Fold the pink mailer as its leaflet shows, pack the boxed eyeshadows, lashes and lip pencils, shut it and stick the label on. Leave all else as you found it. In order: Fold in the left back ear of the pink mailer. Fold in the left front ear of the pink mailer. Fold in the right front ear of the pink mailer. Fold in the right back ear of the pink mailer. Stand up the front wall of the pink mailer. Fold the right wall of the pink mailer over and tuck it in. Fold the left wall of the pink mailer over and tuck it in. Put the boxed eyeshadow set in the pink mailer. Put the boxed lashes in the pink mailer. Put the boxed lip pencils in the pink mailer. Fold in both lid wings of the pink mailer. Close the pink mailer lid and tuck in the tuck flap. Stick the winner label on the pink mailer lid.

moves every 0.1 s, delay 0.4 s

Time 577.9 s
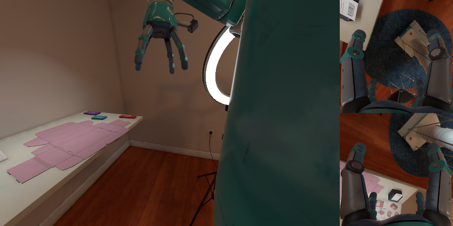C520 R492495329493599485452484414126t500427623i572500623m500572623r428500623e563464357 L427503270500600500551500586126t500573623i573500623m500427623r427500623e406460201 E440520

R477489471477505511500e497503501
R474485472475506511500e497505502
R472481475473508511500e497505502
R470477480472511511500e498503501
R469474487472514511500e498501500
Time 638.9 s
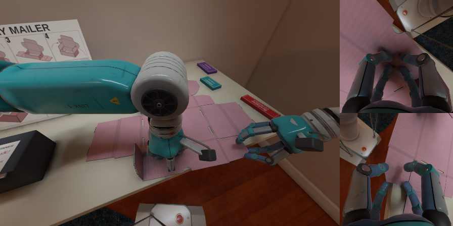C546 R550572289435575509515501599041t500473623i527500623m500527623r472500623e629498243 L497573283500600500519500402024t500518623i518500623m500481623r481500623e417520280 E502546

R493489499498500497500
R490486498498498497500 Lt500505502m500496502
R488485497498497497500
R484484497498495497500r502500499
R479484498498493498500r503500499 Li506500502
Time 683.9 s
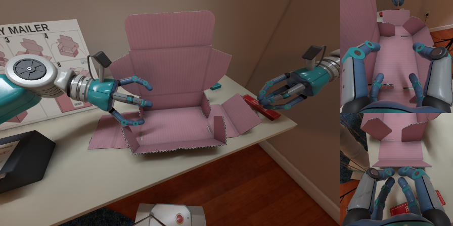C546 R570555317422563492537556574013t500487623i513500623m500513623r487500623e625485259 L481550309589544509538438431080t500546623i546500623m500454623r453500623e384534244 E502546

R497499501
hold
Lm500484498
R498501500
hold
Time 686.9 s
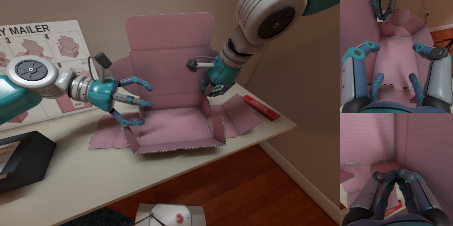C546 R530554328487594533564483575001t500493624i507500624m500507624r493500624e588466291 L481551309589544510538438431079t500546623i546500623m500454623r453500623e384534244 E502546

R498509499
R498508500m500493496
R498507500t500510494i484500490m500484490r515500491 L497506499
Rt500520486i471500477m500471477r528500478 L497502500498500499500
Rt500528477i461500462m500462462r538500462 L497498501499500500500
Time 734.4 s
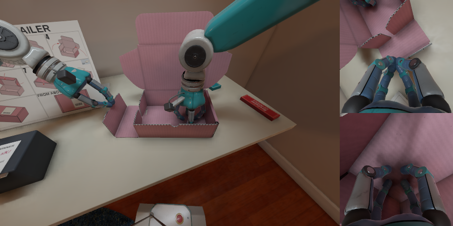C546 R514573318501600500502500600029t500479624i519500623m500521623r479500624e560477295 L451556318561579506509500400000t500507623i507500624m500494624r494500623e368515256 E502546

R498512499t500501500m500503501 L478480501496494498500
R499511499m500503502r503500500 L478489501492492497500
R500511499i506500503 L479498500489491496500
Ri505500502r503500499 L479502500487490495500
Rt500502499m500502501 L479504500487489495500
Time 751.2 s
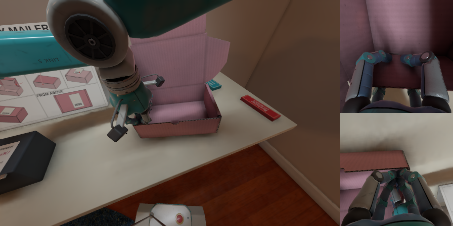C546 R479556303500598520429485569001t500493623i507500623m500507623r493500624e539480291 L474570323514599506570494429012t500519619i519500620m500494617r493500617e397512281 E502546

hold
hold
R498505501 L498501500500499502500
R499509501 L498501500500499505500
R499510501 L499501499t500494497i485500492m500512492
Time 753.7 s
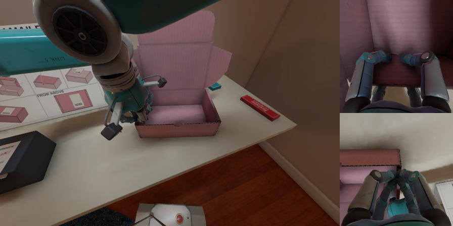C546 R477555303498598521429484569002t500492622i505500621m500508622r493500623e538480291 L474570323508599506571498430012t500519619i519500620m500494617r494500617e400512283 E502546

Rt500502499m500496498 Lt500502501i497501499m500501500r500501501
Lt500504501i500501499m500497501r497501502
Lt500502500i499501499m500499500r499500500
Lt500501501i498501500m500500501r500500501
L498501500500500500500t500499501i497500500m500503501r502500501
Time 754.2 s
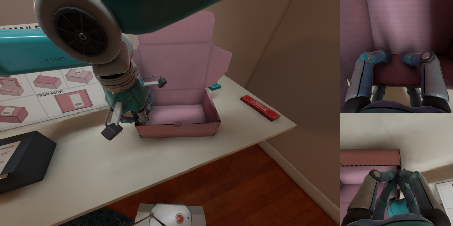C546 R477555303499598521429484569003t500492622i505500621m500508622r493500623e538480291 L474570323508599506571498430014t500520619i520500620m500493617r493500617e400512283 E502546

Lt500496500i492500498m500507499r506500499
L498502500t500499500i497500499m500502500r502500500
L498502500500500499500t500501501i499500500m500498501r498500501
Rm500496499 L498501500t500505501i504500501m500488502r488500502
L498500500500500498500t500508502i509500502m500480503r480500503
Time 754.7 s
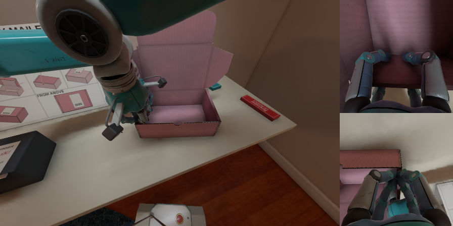C546 R477556303499598521429484569003t500492622i505500620m500508622r493500623e538480291 L474571323509599505571498430018t500523621i521500621m500491619r491500619e400512283 E502546

Li509500502m500480503r480500503
L498500500500500498500
Ri500500501m500497499 L499500500500500498500
L499500500500500498500m500497500r497500500
L499500500
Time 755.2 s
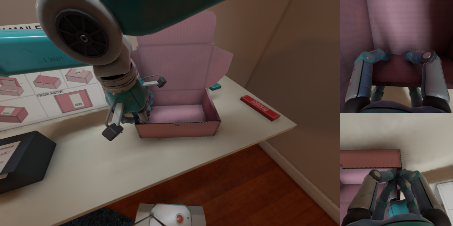C546 R477556303499598521429484569003t500492622i505500620m500508622r493500623e538480291 L474570323510599506571497430029t500526622i523500622m500484622r484500621e399512283 E502546

Rt500502499 L498500500500500498500
Rr506500498 L498500500
hold
Rr506500497 L499501501
hold
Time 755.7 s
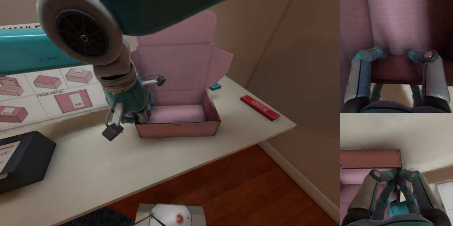C546 R477556303499598521429484569003t500492622i505500620m500508622r493500623e538480291 L475569323512599506571495429047t500530623i530500623m500470623r470500623e398512282 E502546

hold
Rt500501499
hold
hold
L498502501
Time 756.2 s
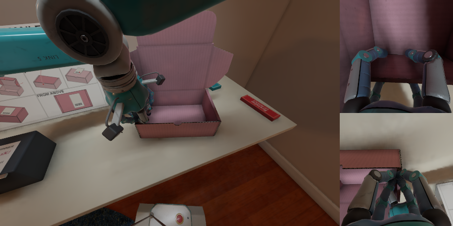C546 R477556303499598521429484569003t500492622i505500620m500508622r494500623e538480291 L475569323513599506571495429047t500530623i530500623m500470623r470500623e397512282 E502546

Rt500502499
hold
Ri501500500
hold
hold
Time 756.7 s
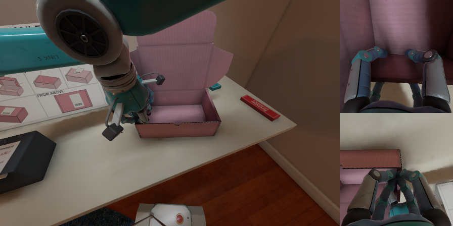C546 R477556303499598521429484569003t500491622i505500620m500508622r494500623e538480291 L475569323513599506571495429047t500530623i530500623m500470623r470500623e398512282 E502546

hold
hold
hold
hold
Ri501500501
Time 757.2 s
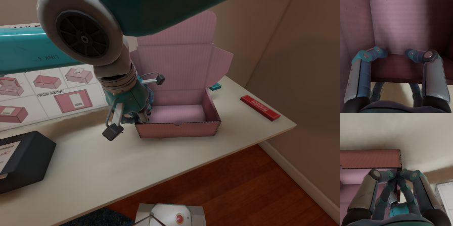C546 R477556303499598521429484569003t500491622i506500620m500508621r494500623e538480291 L475569323513599506571495429047t500530623i530500623m500470623r470500623e398512282 E502546

hold
hold
hold
hold
L499483500t500498500i498500500m500502500r502500500
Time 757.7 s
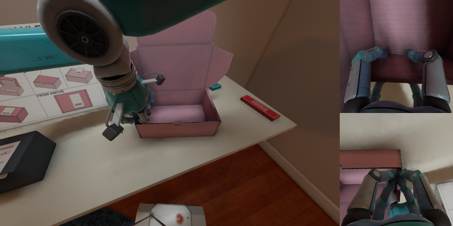C546 R477556303499598521429484569003t500491622i506500619m500508621r494500623e538480291 L475569323513599506571495429047t500530623i530500623m500470623r470500623e398512282 E502546

L499464500499499499500t500495500i495500500m500506500r505500500e522487517
L499459500500499498500
L499465499500499496500t500495500i495500500m500506500r505500500
L499479499500500491500t500495500i495500500m500506500r505500500
L499495499500500486500t500495500i495500500m500506500r505500500
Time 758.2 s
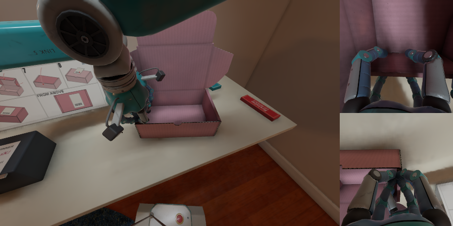C546 R477556303499598521429484569003t500491622i506500619m500508621r494500623e538480291 L475563323513599506571495429045t500529623i529500623m500471623r470500623e397510283 E502546

L498502498500501484500t500495500i494500500m500506500r505500500
L499501498501501484500t500495500i494500500m500506500r505500500
Rt500503499 L499501499501501483500t500495500i494500500m500506500r505500500
L499502499501501484500t500495500i494500500m500506500r505500500
L500505500501500491500t500495500i494500500m500506500r506500500
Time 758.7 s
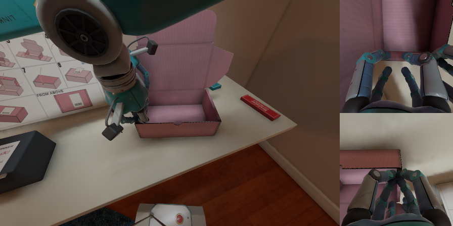C546 R477555303499598521429484569003t500491622i506500619m500508621r494500623e538480291 L476550323528596506569484430029t500521623i522500623m500479624r478500623e391507282 E502546

L501508500500500497500t500495500i494500500m500506500r506500500
L502509500t500495500i494500499m500506499r506500499
L501509500t500495500i494500499m500507499r506500499
L500511500t500495500i494500500m500506500r506500500
L498512500t500495500i495500500m500505500
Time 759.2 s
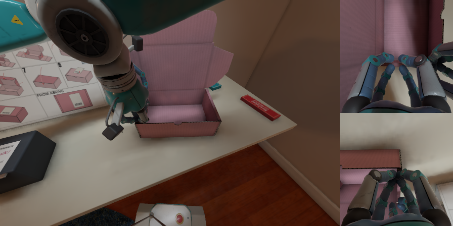C546 R477555303499598521429484569003t500492622i506500619m500508621r494500623e538480291 L477550322549587508563470428015t500515623i515500624m500486624r484500624e384513274 E502546

L499512500t500495500i494500500m500505500r505500500
L499511501t500495500i494500499r506500500
L499513500t500495498i492500496m500509496r505500498
L498514500t500493497i490500495m500510495r507500497
L497514500m500509495r506500497
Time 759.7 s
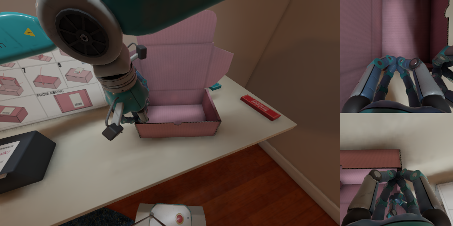C546 R477555303499598521429484569003t500492622i506500619m500508621r494500623e538480291 L478555322550587507563470428001t500508624i508500624m500493625r493500623e386514274 E502546

Lt500493496i490500495m500509495r506500497
Lm500508495r505500497
Lt500494496
hold
Lr504500497
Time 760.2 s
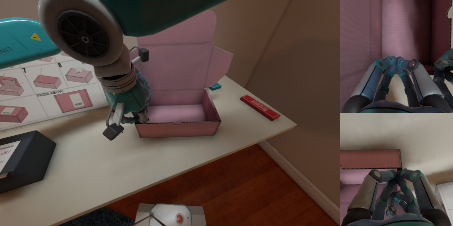C546 R477556303499598521429484569003t500492622i507500620m500508621r494500623e538480291 L479556322550586508563470428000t500507625i507500625m500494625r495500623e387515274 E502546

Lt500494497i491500495m500507496
hold
Lt500495497
Lm500506496r503500498
hold
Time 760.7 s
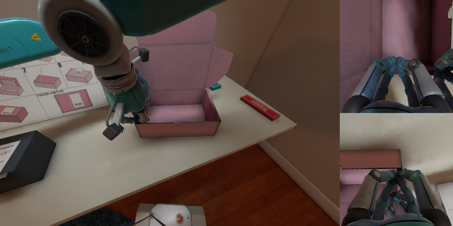C546 R477556303499598521429484569003t500492622i507500620m500508621r494500623e538480291 L479556322550586508563470428000t500507624i507500625m500494625r495500623e387515274 E502546

Lt500495497
Li492500496m500505497r502500498
hold
Lt500496497
hold
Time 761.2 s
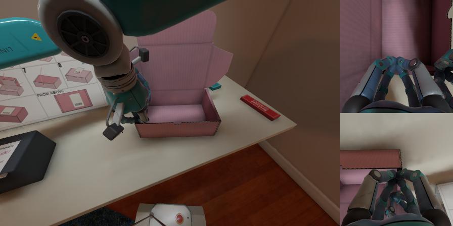C546 R477556303499598521429484569003t500492622i507500620m500508621r494500623e538480291 L479556322550586508563470428000t500507624i507500624m500494624r495500622e387515274 E502546

Lm500504497r501500499
hold
Lt500496498i493500496
hold
Lm500503498
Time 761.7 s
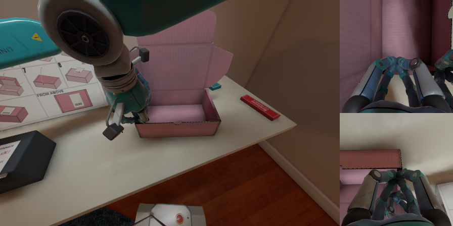C546 R477556303499598521429484569003t500492622i507500620m500508621r494500623e538480291 L479556322550586508563470428001t500508623i507500624m500494624r495500621e387515274 E502546

hold
hold
Lt500497498
hold
hold
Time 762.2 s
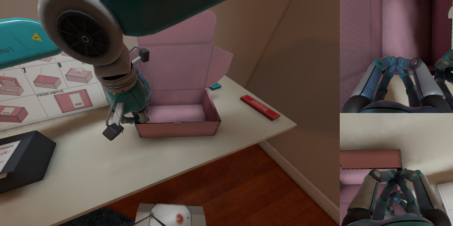C546 R477556303499598521429484569003t500492622i507500620m500508621r494500623e538480291 L479556322550586508563470428001t500508623i507500624m500494623r495500621e387515274 E502546

Li494500496
hold
hold
hold
hold
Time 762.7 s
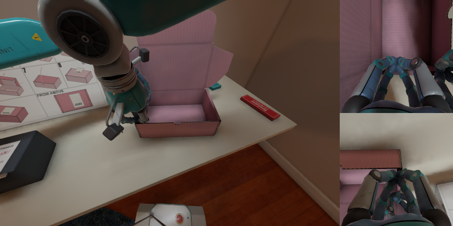C546 R477556303499598521429484569003t500492622i507500620m500508621r494500623e538480291 L479556322550586508563470428001t500508623i507500624m500494623r495500621e387515274 E502546

Lt500497498
hold
Li494500497
hold
R500504502 L494505499t500498499
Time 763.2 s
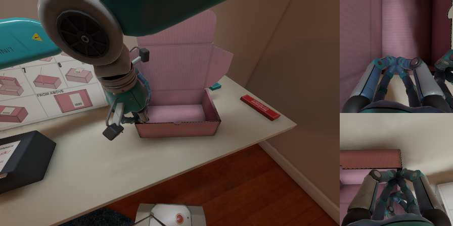C546 R477556303499598521429484569003t500492622i507500620m500508621r494500623e538480291 L479556322550586508563470428001t500508623i507500623m500494623r495500621e387515274 E502546

R500490502499499498500e530486510 L490492499
R503477502500500500500i499500500m500496499e536477512 L485477497499500498500m500504498r501500499e510493512
R507473501500504503500 L479464489500500493500
R515479501498509505500t500496500i507500502m500505501r500500501 L473462482499500489500t500504501i502500500m500496501r494500501
R521485502498513507500t500498500i506500502m500503501r502500500 L469462480499500487500t500501501i499500500m500499501r496500501
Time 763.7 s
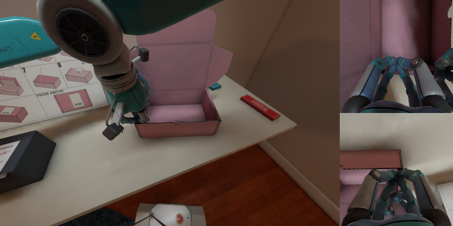C546 R478555303499598520429485569003t500492622i507500621m500509622r494500623e538480291 L479556322549587507563470428002t500508623i507500623m500493623r494500621e387515274 E502546

R524489502498515509500 L471462480498502486500t500501500i499500500
R526491502497516510500t500499501 L475458482497505486500t500499500i498500500m500502500r498500501
R527491501497516510500i500500501m500499501 L479454484496507485500t500498500r500500501
R526491502497516509500t500500501m500498500 L481454485496508484500i498500499
R526490502497516509500t500500499i498500498m500497498r505500497e572497490 L481454485496509484500t500497500r497500500e508497514
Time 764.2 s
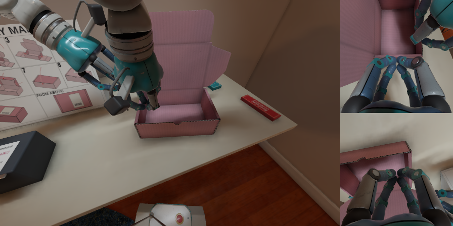C547 R486543303493598519441481578008t500489622i512500622m500511623r494500624e549472294 L467536314562578506557460428006t500510623i508500624m500490624r489500622e373510265 E502546

R526490501497516510500t500512492i482500488m500481487r521500486e573497486 L480453485496509484500t500497499e510498517
R526490501497516510500t500521484i470500475m500470474r532500471e574498481 L481454485496509484500t500498497i495500496m500504496r504500497
R527490501497516509500t500522483i470500474m500468471r533500468 L481455485496508485500t500491493i485500489m500514489r516500491
R528489500496516508500t500514490i481500486m500477482r525500479 L483462487497507487500t500499498i495500497m500504497r507500498
R529488499494516508500t500507495i490500493m500486490r517500487 L489480493498504492500i497500498m500501499r502500500
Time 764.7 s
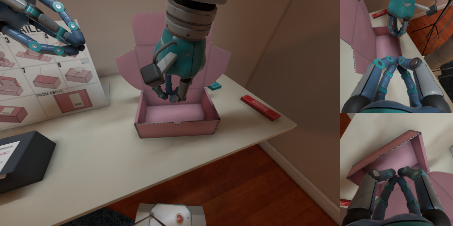C546 R501537304481596518471477593008t500489622i512500622m500510623r496500623e572471294 L457509305581559492533444425004t500508624i508500624m500491624r488500623e362505256 E502546

R529487498493515508500t500500499i499500499m500495497r508500495
R529487498493515508500t500496501i505500502m500502500r502500499 L498502500r502500499
R529486498493515508500
R529486497492515508500r502500499
R528487497492515508500t500502499i498500500m500496498r505500497 L497503500500500500500
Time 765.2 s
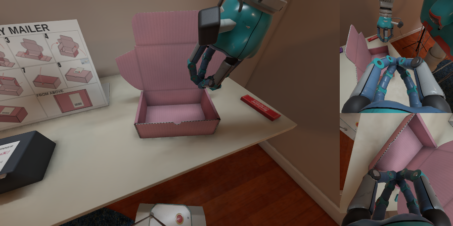C546 R516531304471594519501481598001t500492620i506500618m500507621r498500621e594470288 L451490299589541480513436425002t500508622i507500622m500492622r492500621e360505253 E502546

R528487497492515508500t500512492i483500489m500481487r519500485e551486447 Lr503500499e514496527
R527487497493515508500t500521484i471500476m500470474r530500470e546486445 Li496500498
R526487497492516509500t500520485i472500476m500471474r530500470e542486443
R525488497492517508500t500512492i481500486m500480484r522500480
R521488500492519508500t500505497i490500494m500489493r515500489
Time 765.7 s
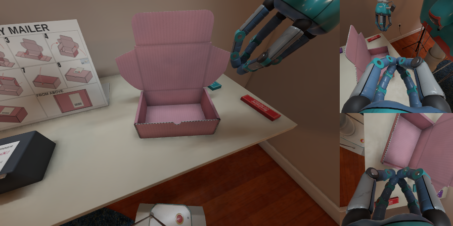C546 R534522303460590516534498594008t500489620i510500620m500510621r498500622e615466274 L451490299589541480513435425003t500508622i507500622m500492622r491500621e360505253 E502546

R516489500493519508500t500498500i499500499m500498498r506500496
R514491501493519507500t500494502i505500503m500504502r499500500
R514490501492520507500i505500502
R513490501492520508500m500502501
R513490501492520508500t500507496i490500494m500490493r511500492
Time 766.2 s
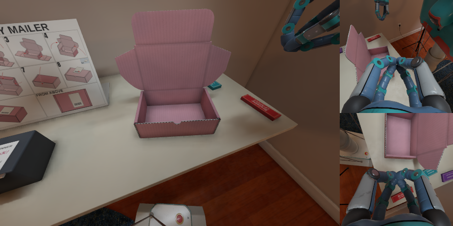C546 R548514303451585519557514581002t500492618i507500618m500508619r499500621e629458256 L451490299589541480513435425003t500508622i507500622m500492622r492500621e360505254 E502546

R513490501492521508500t500518489i476500482m500477481r523500479
R513490501492522509500t500524484i469500474m500470472r529500470
R512490501492522509500t500516489i476500481m500478481r523500478
R512490501491521509500t500509495i485500490m500487491r515500488
R512490502491521509500t500502498i494500496m500496497r507500495 Li495500498
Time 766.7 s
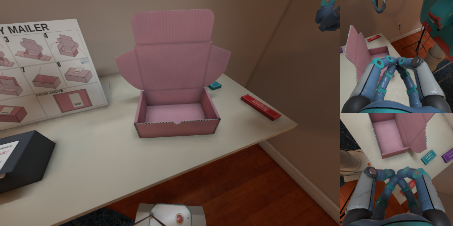C546 R560506304447580529577531556007t500490619i509500619m500510619r500500619e634453242 L451490299589541480513435425003t500508622i507500622m500492622r492500621e360505254 E502546

R509492502492519508500t500495502i504500502m500505503r498500502
R502497500493513505500t500495502i505500502m500505503r496500502
Lm500503499
R492502500t500501499i499500499m500498499r501500499
Rt500513492i483500489m500482488r517500487
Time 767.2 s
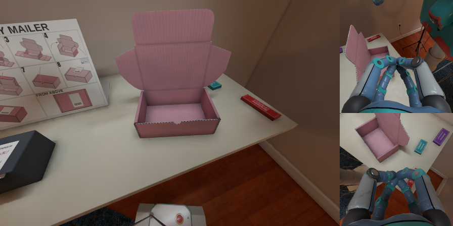C546 R570499306447575540585546527004t500491619i509500619m500509618r500500619e636447229 L451490299589541480513435425003t500508622i507500623m500492622r492500621e360505254 E502546

Rt500522485i471500477m500470476r528500474
Rt500520486i473500478m500472477r527500474
R493501498t500512492i482500487m500481487r520500484 L496502500
Rt500505497i490500495m500490495r512500492
Rt500499500i499500500m500499500r503500498 L496503499
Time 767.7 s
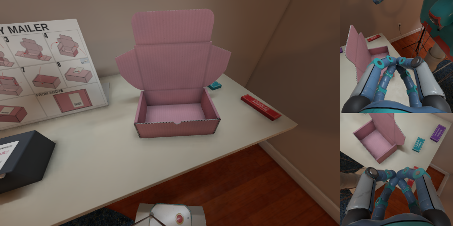C546 R571499306447574541585548522004t500491618i509500618m500509618r500500618e636446227 L451490299589541480513435425003t500508622i507500623m500492623r492500621e360505254 E502546

Rt500495502i506500503m500505503r497500502
Rt500495502
Rt500497501
Rt500507497i490500495m500490494r509500494
Rt500518489i475500483m500475482r523500481
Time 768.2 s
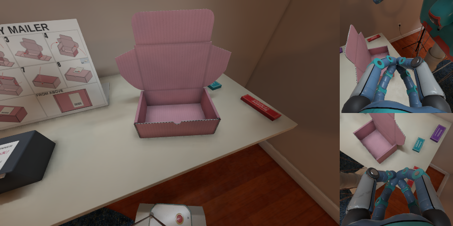C546 R571498306447574541585548522004t500491619i509500619m500509619r500500619e636446227 L451490299589541480513435425003t500508622i507500623m500492623r492500621e360505253 E502546

Rt500524483i468500473m500469472r529500470
Rt500516489i477500482m500477481r523500478
Rt500509494i485500490m500486490r515500488
Rt500502498i494500497m500495497r506500495
Rt500495502i504500502m500504502r497500502
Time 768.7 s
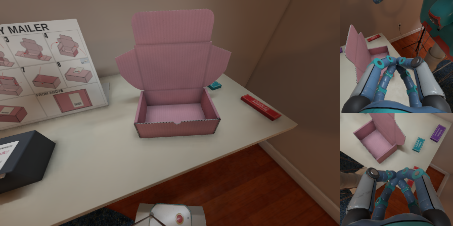C546 R571498306447574541585548522002t500492618i508500618m500508618r500500619e636446227 L451490299589541480513435425003t500508622i507500623m500492623r492500621e360505253 E502546

Rt500495502i505500502m500505503r496500502
hold
Rt500502498i497500498m500497498r502500498
Rt500514492i481500488m500480487r518500486
Rt500523484i470500476m500469474r529500472
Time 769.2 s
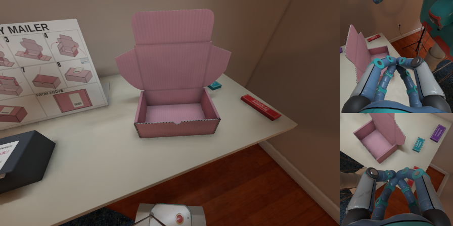C546 R571498306447574541585548522008t500489620i510500620m500511619r499500619e636446227 L451490299589541480513435425003t500508622i507500623m500492623r492500621e360505253 E502546

Rt500519487i474500479m500473477r526500475
Rt500511493i483500488m500482487r519500485
Rt500505497i491500495m500490494r511500493
Rt500498501i500500501m500500501r502500500
Rt500495502i506500503m500504503r497500502 Li495500498
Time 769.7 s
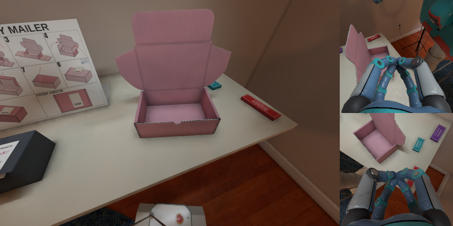C546 R571498306447574541585548522002t500492618i507500618m500508618r500500618e636446227 L451490299589541480513435425003t500508622i507500623m500492623r492500621e360505253 E502546

hold
Rm500502501
Rt500508495i489500493m500489492r511500492 Lm500503498
Rt500519488i474500481m500475480r524500479
Rt500523484i469500474m500469472r529500471
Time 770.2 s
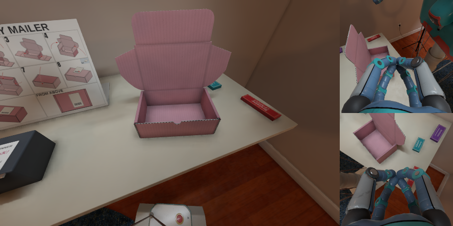C546 R571498306447574541585548522009t500488620i511500620m500511621r498500620e636446227 L451490299589541480513435425003t500508622i507500623m500492623r492500621e360505253 E502546

Rt500515490i478500483m500478482r522500480
Rt500508495i486500491m500487491r514500489
Rt500501499i495500498m500496498r506500497
Rt500495502i505500503m500505503r496500503
Rt500495502
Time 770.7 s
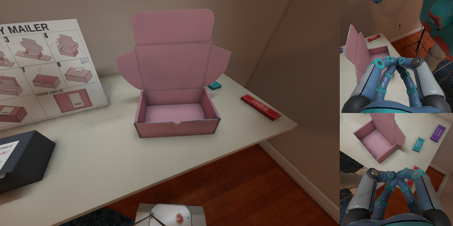C546 R571498306447574541585548522001t500493618i507500618m500507617r500500618e636446227 L451490299589541480513435425003t500508622i507500623m500492622r492500621e360505253 E502546

hold
Rt500502499i496500498m500496498r503500498
Rt500514492i481500488m500480487r518500486 Le509488525
Rt500523484i470500475m500469474r529500472 L496502500e501475524
Rr528500472 Le497467523
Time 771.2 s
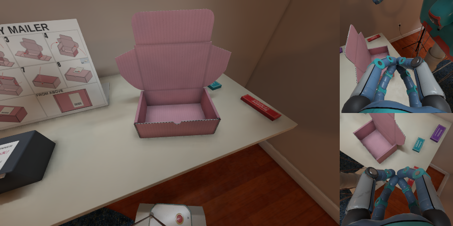C546 R571499306447574541585548522011t500487620i511500620m500512620r497500620e636446227 L451490299589541480513435425003t500508622i507500623m500492622r492500621e360505253 E502546

Rt500513491i481500485m500480485r521500482 L495503500e498466523
Rt500506496i489500493m500489493r513500491 Le501467524
Rt500499500i498500499m500498499r504500498 L495503500e503469525
Rt500495502i505500503m500505503r497500502 Le506477525
Ri505500502m500504502
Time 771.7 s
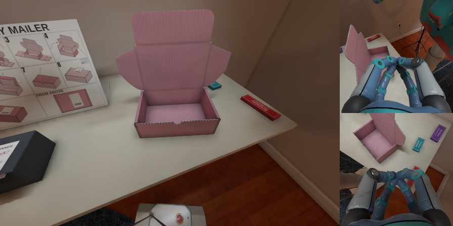C546 R571499306447574541585548522001t500493618i507500618m500507618r500500618e636446227 L451490299589541480512435425003t500508622i507500623m500492622r492500621e355497252 E502546

Rt500497501
Rt500505497i492500496m500491495r508500495
Rt500516490i477500484m500477483r522500482
Rt500524483i469500473m500469472r529500470 Li495500497
R493503499t500518487i475500479m500475478r525500475 L495504500
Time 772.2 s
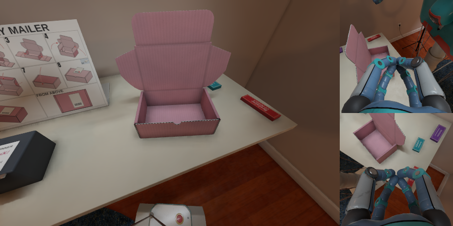C546 R571499306447574541585548522011t500487620i512500620m500512621r497500620e636446227 L451490299589541480512435425003t500508622i507500623m500492622r492500621e351483251 E502546

R493508499t500510493i483500488m500484488r517500485e501507492 L496508500e515515527
R493514499t500504497i492500495m500492495r509500493e502515492 L496514499e517526528
R493519499496504502500t500497501i501500501m500501501r499500500e502521492 L496520499i495500498e517533528
R493524500t500495502i505500502m500505503r496500502e502523493 L496524500e517534528
R493529500i505500502r496500502e502525494 L497529500e517536527
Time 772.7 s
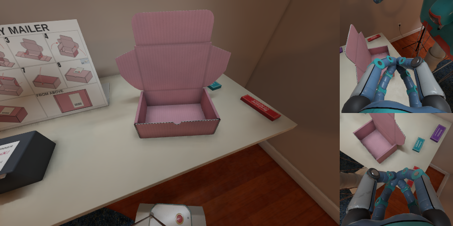C546 R572499306447574541585548522001t500493618i508500618m500507617r500500618e636446227 L451490299589541480512435425003t500508622i506500623m500492622r492500621e351483251 E502546

R493526500m500502501e502523494 L497527500e516531527
R493523499496504502500t500505498i493500497m500491496r507500496e501521493 L497524499e516528527
R493521499t500516491i478500486m500477485r522500484e501520493 L496522499e515526527
R492523499t500524483i468500473m500468472r531500470e501521493 L496523499e515526527
R493523499t500521485i473500476m500471474r528500472e501522494 L497523500e515526527
